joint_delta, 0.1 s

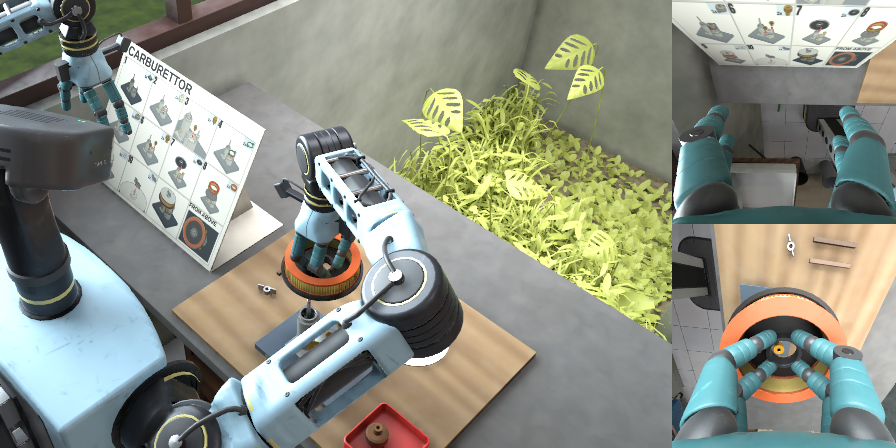R joints 119 23 -107 96 115 -83 60, 454 -49 200, 2 0 -100, 99 11 2, 14, tips 19 -15 130, 19 15 130, -19 16 130, -19 -16 130. L joints 11 106 9 106 -69 104 -72, 370 432 274, 0 0 -100, 0 -100 0, 112, tips 19 66 131, 19 -66 131, -19 -66 131, -19 66 131. Torso joints 640. Base. Camera -143 -593 1054, 55 48 -69, 69 -73 4

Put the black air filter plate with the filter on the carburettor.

R501536487597488530553487t499512495i500480491m500480491r500520491 L497502502499500498499500 B500500500
